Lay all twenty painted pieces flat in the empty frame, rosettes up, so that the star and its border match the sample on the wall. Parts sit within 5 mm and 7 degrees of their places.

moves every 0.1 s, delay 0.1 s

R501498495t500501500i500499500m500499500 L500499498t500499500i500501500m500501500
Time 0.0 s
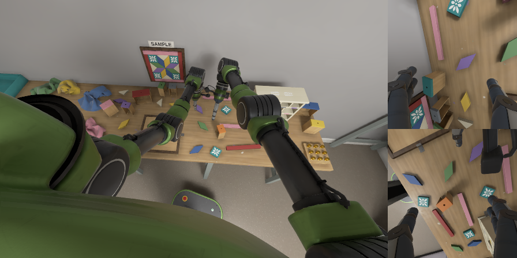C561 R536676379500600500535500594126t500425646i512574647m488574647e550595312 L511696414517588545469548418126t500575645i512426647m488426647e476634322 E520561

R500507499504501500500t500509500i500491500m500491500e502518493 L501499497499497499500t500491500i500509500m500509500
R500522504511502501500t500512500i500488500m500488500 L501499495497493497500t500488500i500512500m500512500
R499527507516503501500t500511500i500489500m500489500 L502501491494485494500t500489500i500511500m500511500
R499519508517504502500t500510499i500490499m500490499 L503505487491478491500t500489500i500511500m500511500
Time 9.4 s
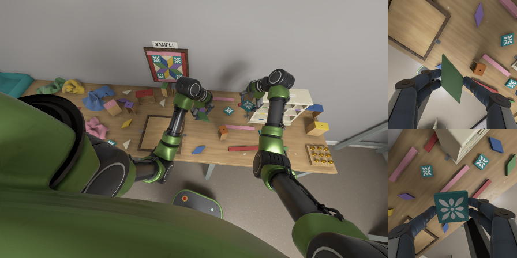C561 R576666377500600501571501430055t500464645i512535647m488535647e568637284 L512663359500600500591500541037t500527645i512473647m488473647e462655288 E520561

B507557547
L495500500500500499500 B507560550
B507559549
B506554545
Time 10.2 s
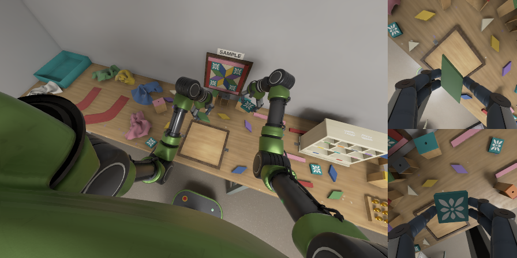C561 R578666375501600500571500430055t500464645i512535647m488535647e573637281 L514664358501600499591499541037t500527645i512473647m488473647e467655285 E520561

hold
hold
hold
hold
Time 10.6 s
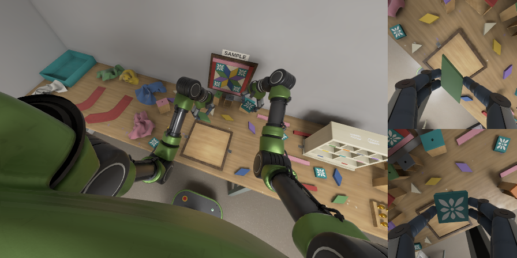C561 R578666375500600500571500430055t500464645i512535647m488535647e572637282 L514664358501600500591499541037t500527645i512473647m488473647e466655285 E520561

hold
hold
hold
hold
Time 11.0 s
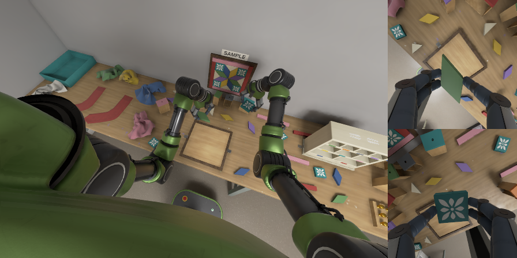C561 R577666376500600500571500430055t500464645i512535647m488535647e572637282 L513664358501600500591499541037t500527645i512473647m488473647e466655286 E520561

hold
L501500498
R500503499e500502502 L500503499e501503502
R499508499e500508502 L499509499e501509502
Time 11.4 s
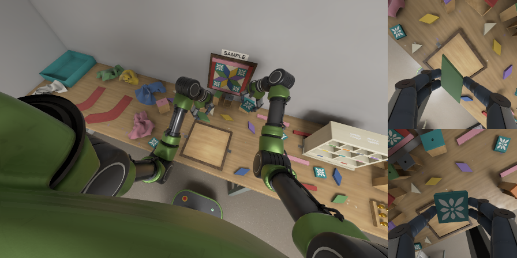C561 R577666376500600500571500430055t500464645i512535647m488535647e571637283 L513664359501600500591499541037t500527645i512473647m488473647e465655286 E520561

R499516499e500515502 L499516499e501516502
R499522499e500521501 L499522499e500522501
R500528499e500525501 L500528499e500525500
R500531499e500527500 L500531499e500527499
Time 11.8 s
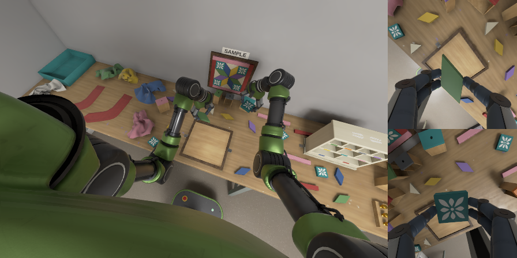C561 R577666376500600500571500430055t500464645i512535647m488535647e571637283 L513664359501600500591500541037t500527645i512473647m488473647e465655286 E520561

R500531499e500527500 L500531499e500528499
R500529499e500527501 L500529499e500527500
R499527499e500526501 L499527499e500527501
R499525499e500526502 L499525499e501527502
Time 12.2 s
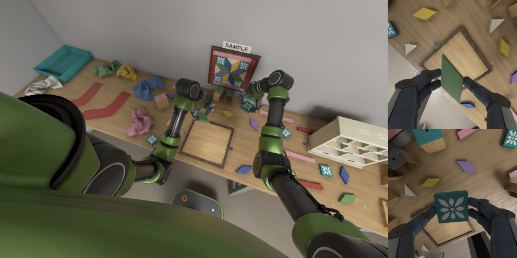C561 R577668376500600500571500430055t500464645i512535647m488535647e571638282 L513665359501600500591500541037t500527645i512473647m488473647e465656285 E520561

R499525499e500526502 L500526499e501527502
R500526498e501526501 L500526499e501527502
R500525498e501526501 L500526499e501527502
R500526498e501526501 L500526499e501527502
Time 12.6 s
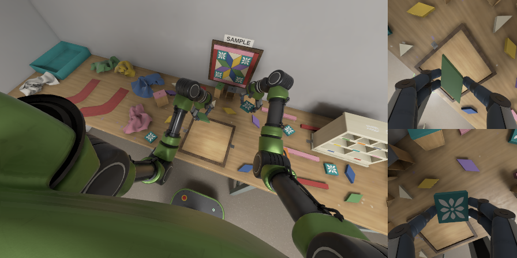C561 R577668376500600500571500430055t500464645i512535647m488535647e571638282 L513665359501600500591499541037t500527645i512473647m488473647e465656285 E520561

R500526499e501526502 L500526499e501527502
R500527499e501526502 L500527499e500527501
R500526499e501526502 L500526499e500527501
R500526499e500526502 L500526499e500527501
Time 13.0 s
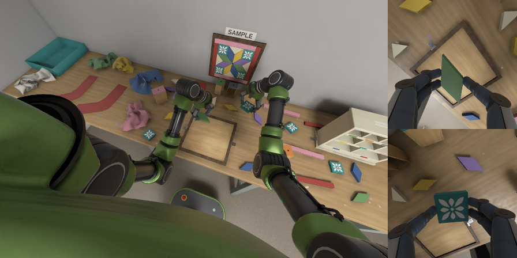C561 R577668376500600500571500430055t500464645i512535647m488535647e571637282 L513665359501600500591499541037t500527645i512473647m488473647e465655285 E520561

R500526499e500526501 L499526498e501527501
R500526499e500526502 L499526499e501527501
R500525499e500526502 L499525499e501527502
R499521499e501525503 L500521499e502526504
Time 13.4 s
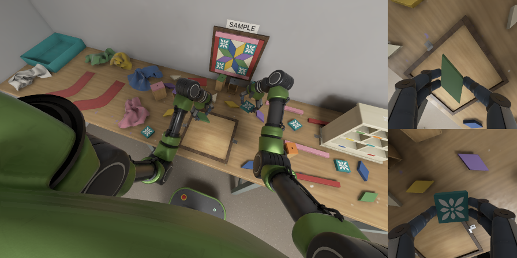C561 R577668376500600500571500430055t500464645i512535647m488535647e571637282 L513665359501600500591500541037t500527645i512473647m488473647e465655285 E520561

R499515499e501520503 L500516499e502521504
R499508499 Le502513503
hold
hold
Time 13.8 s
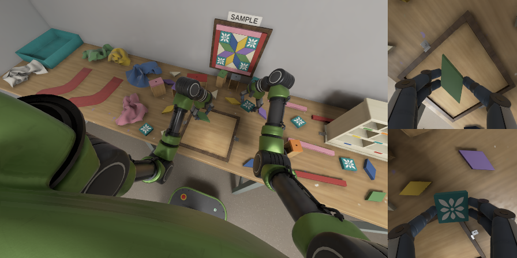C561 R577666376500600500571500430055t500464645i512535647m488535647e571637283 L513664359501600500591499541037t500527645i512473647m488473647e465655286 E520561

hold
E499500
E484499
L500500499 E458497
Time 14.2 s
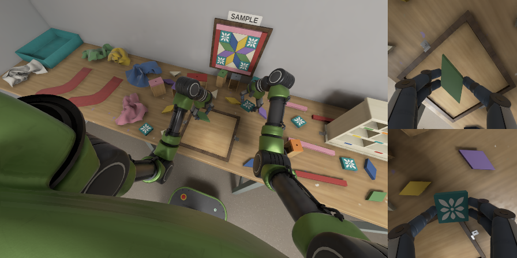C561 R577666376500600500571500430055t500464645i512535647m488535647e571637283 L513663359501600500591499541037t500527645i512473647m488473647e465655286 E520561

E433496
E423495
E436496
hold
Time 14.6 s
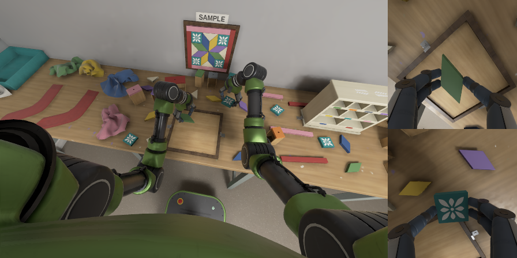C561 R545666389500600500584500446055t500464645i512535647m488535647e559637296 L486664358501600500580499560037t500527645i512473647m488473647e455655277 E508560

hold
hold
hold
hold
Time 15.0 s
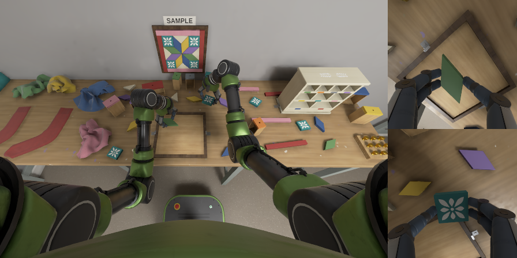C560 R523666393500600500591500458055t500464645i512535647m488535647e550637303 L469664355501600500571499570037t500527645i512473647m488473647e449655270 E500560

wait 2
L501505499t500491498
L501512500
L502525500
L502534500500500501500
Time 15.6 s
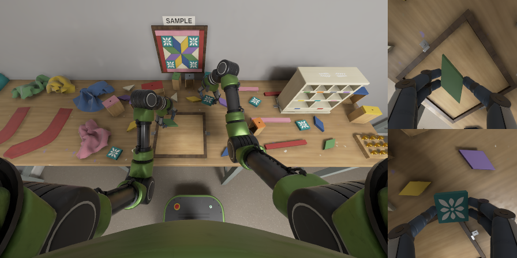C560 R523666393500600500591500458055t500464645i512535647m488535647e550637303 L469665355501600500571500570037t500527645i512473647m488473647e449655269 E500560

L502535499
L501528499
L501517499
L500509499
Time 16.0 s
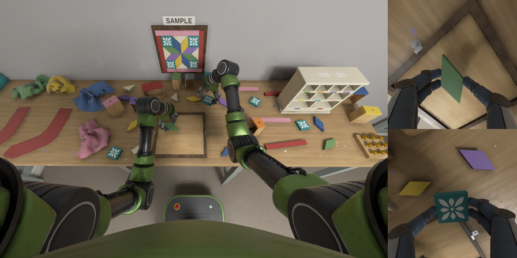C560 R523666393500600500591500458055t500464645i512535647m488535647e550637303 L470676355500600500571500570037t500527645i512473647m488473647e449656265 E500560

hold
hold
hold
hold
hold
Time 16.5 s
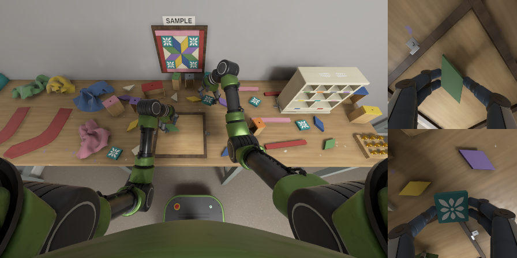C560 R523666393500600500591500458055t500464645i512535647m488535647e550637303 L470678355500600500571500570037t500527645i512473647m488473647e449657264 E500560

L501500499
L501501500
L501503500501500499500
L500505500
L500506499
L500507499
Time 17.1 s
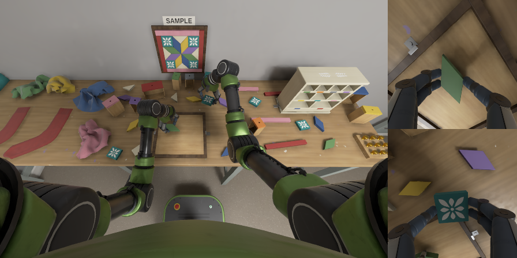C560 R523666393500600500591500458055t500464645i512535647m488535647e550637303 L470679355500600500571500570037t500527645i512473647m488473647e449657263 E500560

L500507499
L500507499
L500507499
L500506499
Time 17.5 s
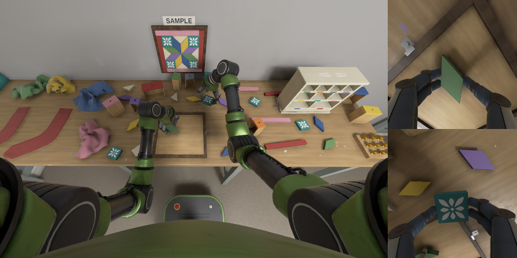C560 R523666393500600500591500458055t500464645i512535647m488535647e550637303 L470682355501600500571499570037t500527645i512473647m488473647e449657262 E500560

hold
hold
hold
R496498497500499500500 Lt500493499i500508498m500508498
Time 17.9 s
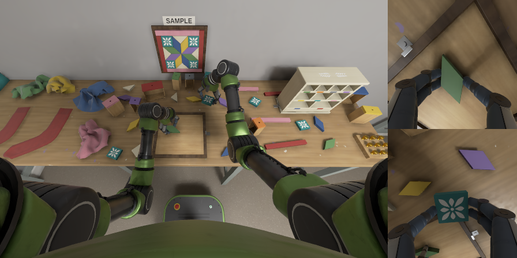C560 R523666393500600500591500458055t500464645i512535647m488535647e550637304 L470683355501600500571499570037t500527645i512473647m488473647e449657261 E500560

R490497494500498500500 L500499499t500497499i500503499m500503499
R480498490500496500500 L500497499t500501500i500499500m500499500
R470500486500494500500 L500495499t500502500i500498500m500498500
R460502482500492500500 L500491499t500503500i500497500m500497500
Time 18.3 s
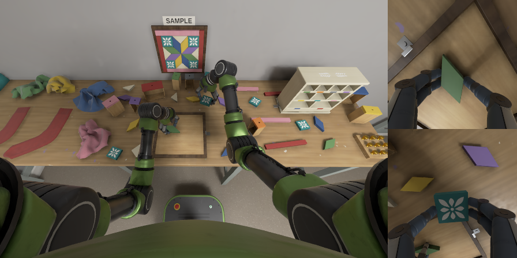C560 R520666392500600500592500460055t500464645i512535647m488535647e548637303 L470683355501600500571499570039t500528646i512473647m488473647e448657261 E500560

R453504478500490500500 L500487499t500504500i500496500m500496500
R449505476500489500500 L500482499t500505500i500494500m500495500
R448507476500489500500 L500480497i500496500
R448508476500489500500 L500481487500506500500t500503500
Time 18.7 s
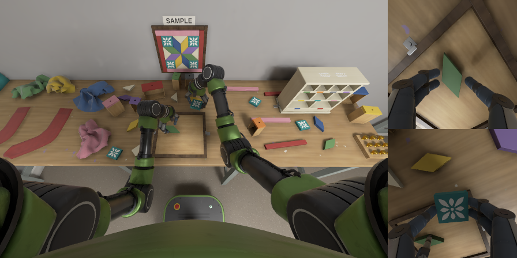C560 R504667385500600500596500471055t500464645i512535647m488535647e543639300 L470679355501600501571499570048t500533646i512468647m488468647e449657263 E500560

R448509476500489500500 L501483474501512500500
R448510476500489501500 L501487459501521500500
R448510476500489501500 L501490447502527500500
R450511476500489501500 L500493440502532499500
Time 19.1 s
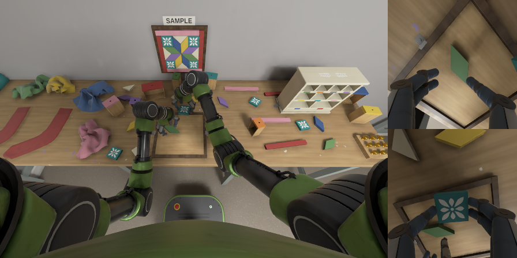C560 R487671377500600500599500484055t500464645i512535647m488535647e536639297 L470674347501600502581498559051t500535646i512467647m488467647e448657260 E500560

R453511478500490500500 L501494437502533499500
R459512480500491500500 L501496441502531500500
R466512484500493500500 L501497449501528500500
R475511488500495501500t500509499i500491498m500491498 L501498461501522500500
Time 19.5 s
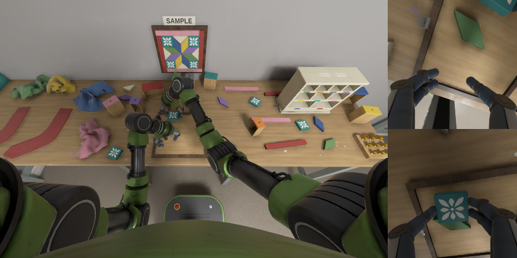C560 R472675370501600500600499495055t500464645i512535647m488535647e530638296 L470672327502600504596497527051t500535646i512467647m488467647e447659247 E500560

R483509492500497501500 L501498472500516500500
R491506495 L501499483500509500500
L501499491500505500500
R500501499
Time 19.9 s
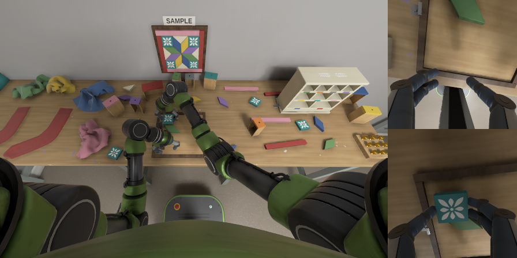C560 R466678368500600500600500499055t500463645i512535646m488535646e527638295 L470672319503600505600497509051t500535646i512467647m488467647e447659239 E500560

hold
hold
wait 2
R501500498501499500500
R502502497
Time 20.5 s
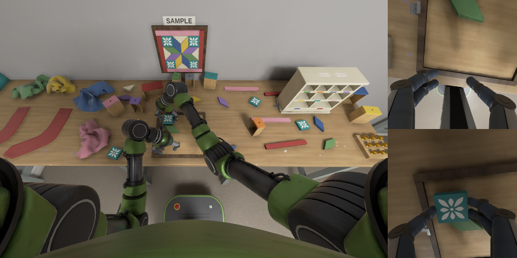C560 R466678368500600500600500499055t500463645i512535646m488535646e527638295 L470672318503600505600496508051t500535646i512467647m488467647e447659239 E500560

R502504497
R502505498
R501506499
R501507499
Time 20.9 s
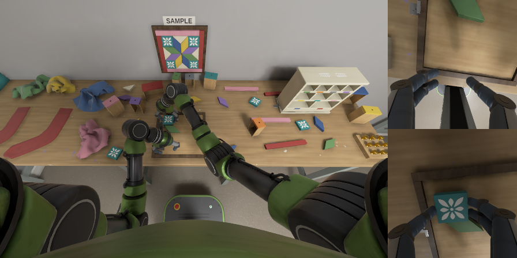C560 R466680368500600501600500499055t500463645i512535646m488535646e528639294 L470672318503600504600497508051t500535646i512467647m488467647e447659239 E500560

R501507499
R501507499
R501506499
R500504498
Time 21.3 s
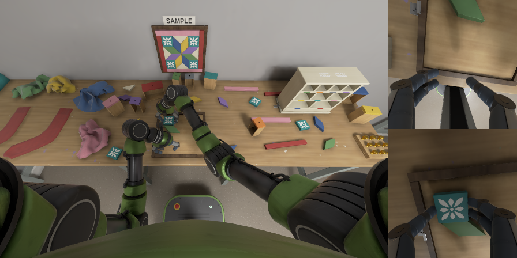C560 R466682368500600501600500499055t500463645i512535646m488535646e528639294 L470672318503600504600497508051t500535646i512467647m488467647e447659239 E500560

R500502498
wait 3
Rt500506499i500496499m500496499
R501499499t500501500i500499500m500499500
Rt500499500i500501500m500501500
Rt500497500i500502500m500502500
Rt500496500i500504500m500504500
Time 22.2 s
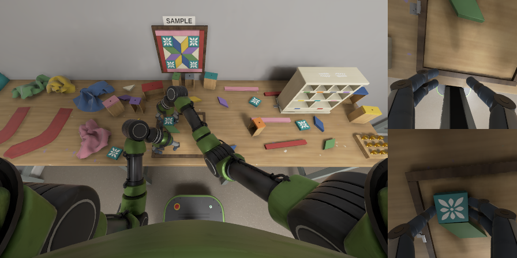C560 R466683367500600501600500499057t500462646i512536646m488536646e528639293 L470672318503600504600497508051t500535646i512467647m488467647e447659239 E500560

Rt500495500i500506500m500506500
hold
Rt500498500
hold
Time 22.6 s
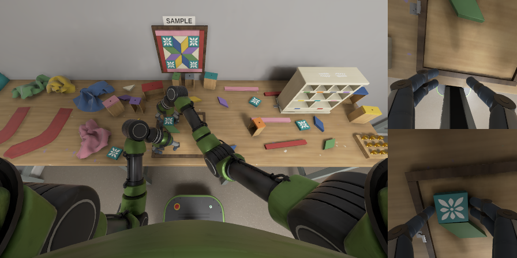C560 R466683367500600501600500499068t500457646i512541646m488542646e528639293 L470672318503600504600497508051t500535646i512467647m488467647e447659239 E500560

hold
R501498499
R501496499
R501493499
R501490499
R500486499
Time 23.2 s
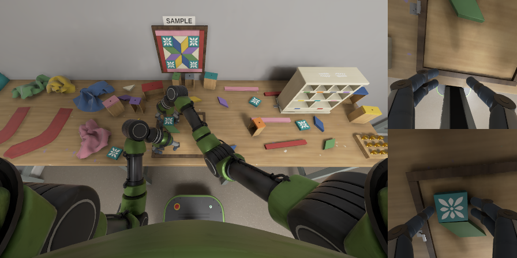C560 R466683367500600501600500499068t500457646i512542646m488542646e528639293 L470672318503600504600497508051t500535646i512467647m488467647e447659239 E500560

R500481499
R503475500500499500500
R509468501500496499500
R521463505500492499500
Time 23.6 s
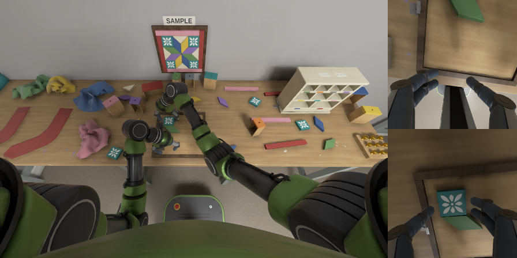C560 R466677367500600501600500500068t500457646i512542646m488542646e527639294 L470672318503600504600497508051t500535646i512467647m488467647e447659239 E500560

R536461510500485500500
R551463514500479500500
R565467517501474501500
R574472517505475504500
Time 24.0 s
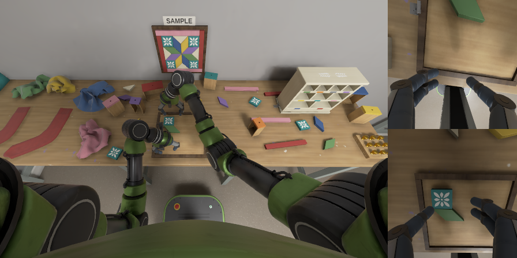C560 R476665370500600501599500514068t500457646i512542646m488542646e530636299 L470672318503600505600496508051t500535646i512467647m488467647e447659239 E500560

R579476516514481510500
R582481514521488514500
R584484511526492515500 L501499498
R584487509529493511500
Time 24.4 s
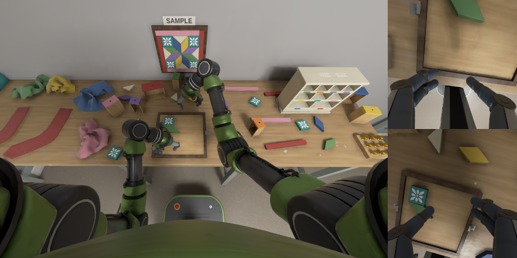C560 R497658375493599509593504535068t500457646i512542646m488542646e543639299 L470672318503600504600496508051t500535646i512467647m488467647e447659238 E500560

R583490506532493506500
R580492505534493498500
R577494503535491490500
R572496502535490481500
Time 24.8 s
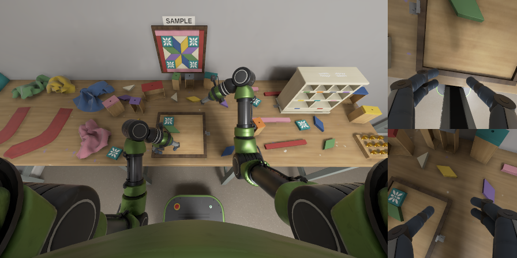C560 R527653380478587544589499545068t500457646i512542646m488542646e556648288 L470672318503600504600497508051t500535646i512467647m488467647e446659239 E500560

R566498502534488473500
R561498502530486466500 L502499499
R557498503525485460500 L506498499500502500500
R547498502518487463500 L509497500500503500500
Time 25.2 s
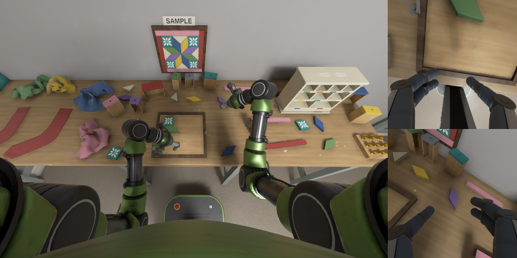C560 R548652382488570570580465548068t500457646i512542646m488542646e561653277 L470672318503600504600497508051t500535646i512467647m488467647e446659239 E500560

R529500501511492475500
R513499500505496487500
hold
hold
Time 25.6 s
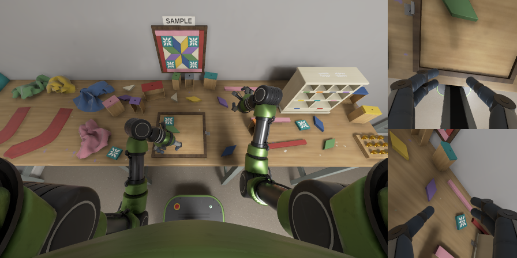C560 R562652383501557582554430547068t500457646i512542646m488542646e561654273 L472671318503600504600497505051t500535646i512467647m488467647e446659240 E500560

hold
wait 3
R499500500 L499500499
hold
hold
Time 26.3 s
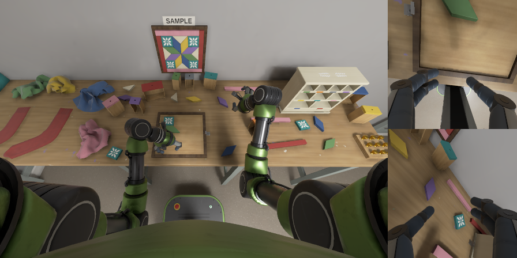C560 R563651383502556583552429547068t500457646i512542646m488542646e561654273 L472671318503600504600497505051t500535646i512467647m488467647e446659240 E500560

hold
R515499498503495485500 L512499500500504500500
R526499496505488471500 L525499500500509500500
R520499493505481462500 L540499501500513501500
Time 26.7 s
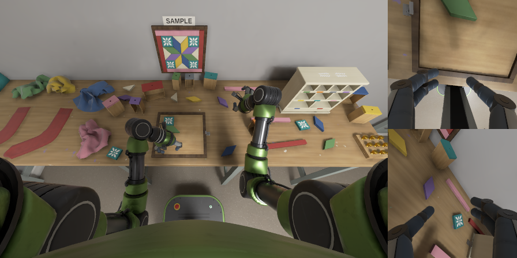C560 R565651383504555584546425547068t500457646i512542646m488542646e561654273 L474671318503600504600497503051t500535646i512467647m488467647e446659240 E500560

R503500492502477461500 L548499501500516501500
R496500496498475460500 L553500501500517501500
R501500502495476459500 L554500501499517501500
R518499502490478457500 L554501501499516501500
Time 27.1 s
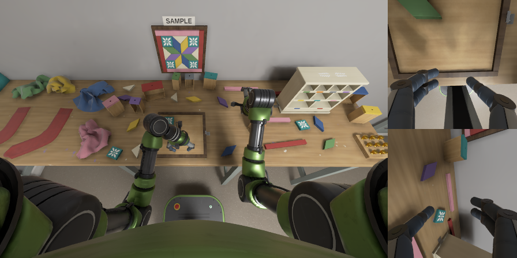C560 R567651381505551586496414551068t500457646i512542646m488542646e559655270 L489671319502600504599498485051t500535646i512467647m488467647e447659247 E500560

R534499499486480457500 L555502502499515500500
R546500493480482457500 L555503502500514500500
R552500489476483459500 L555503501500513500500
R556500487471485463500 L554503501500512500500
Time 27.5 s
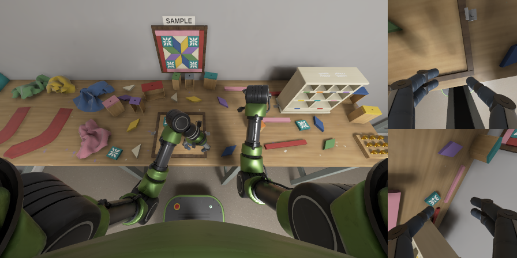C560 R578652381513560579446438556068t500457646i512542646m488542646e558654274 L507672320501600502595500469051t500535646i512467647m488467647e453658256 E500560

R559500487467486468500 L554504501499512500500
R565501487464488475500 L554504501499511500500
R570503487462490483500 L554505501499510500500
R576505485463492493500 L552506501500509500500
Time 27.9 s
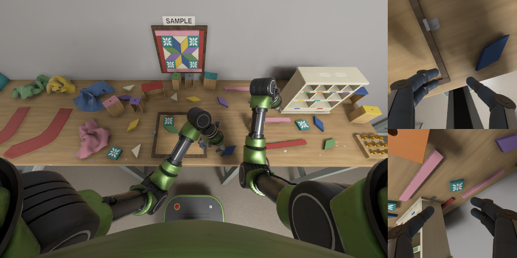C560 R598653377526579556421483560068t500457646i512542646m488542646e561651281 L525673320501600501590500456051t500535646i512467647m488467647e461656264 E500560

R579507482465493501500 L549507501500509500500
R580510480468494509500 L544507501500507499500
R579513478472495514500 L537507500500506499500
R576517477476495518500 L527507500500504499500
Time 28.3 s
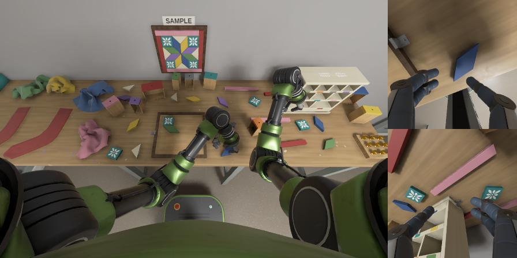C560 R621656371523594527417504555068t500457646i512542646m488542646e571644293 L540676320500600501586500449051t500535646i512467647m488467647e470652270 E500560

R570520477480495518500 L517506500500503500500
R559523478486492513500 L509505499
R546525481493489507500
R530525486498489502500 L500501499
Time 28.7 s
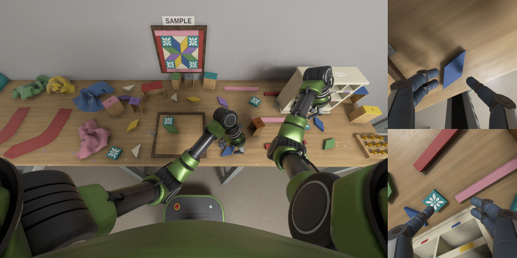C560 R646664363501600501412500548068t500457646i512542646m488542646e587634299 L547678321500600500584500445051t500535646i512467647m488467647e474650272 E500560

R517521491500492500500
R508514496
R502508498
hold
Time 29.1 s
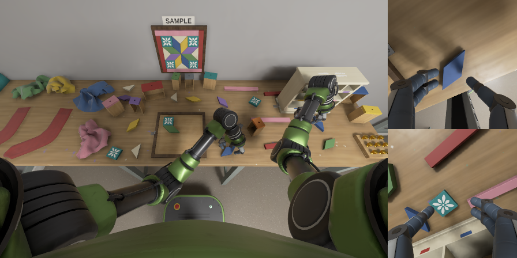C560 R653671360500600500408500540068t500457646i512542646m488542646e591635297 L547678321500600501584500445051t500535646i512467647m488467647e474650272 E500560

hold
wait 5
R498498499 L498499499
hold
hold
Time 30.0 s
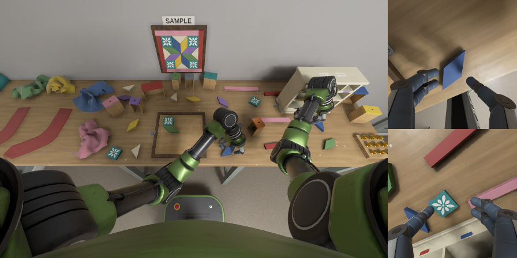C560 R653671360500600501408500540068t500457646i512542646m488542646e590635296 L547678321500600501584500445051t500535646i512467647m488467647e474650272 E500560

hold
hold
L499505498
L499510497499500500500
L499515497
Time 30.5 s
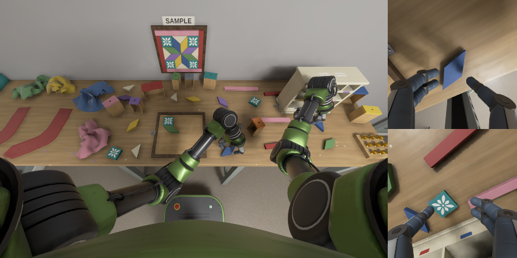C560 R652671360500600501408500540068t500457646i512542646m488542646e590635296 L547679321500600501584500445051t500535646i512467647m488467647e474650272 E500560

L499515498
L499513499
L499510499
hold
